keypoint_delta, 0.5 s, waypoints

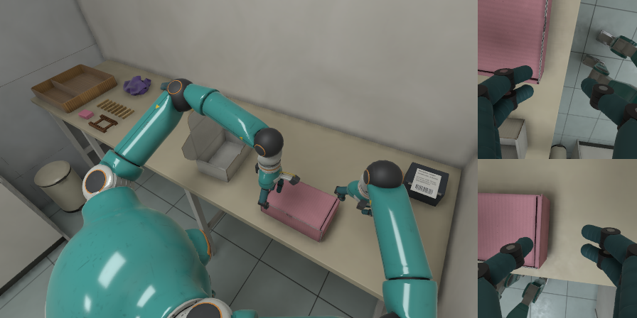R 277 673 448, 5 93 36, 87 13 -48, 52, tips 0 -35 145, 12 34 146, -12 34 146. L 35 670 487, 2 100 4, -49 5 -87, 52, tips 0 35 146, 12 -34 147, -12 -34 147. Base. Camera 855, -7 71 70, 100 10 0

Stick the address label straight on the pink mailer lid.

R501501501495498501503500497t500500500i500500500m500500500 L501500501497501495501501503t500500500i500499500m500500500 B490468533
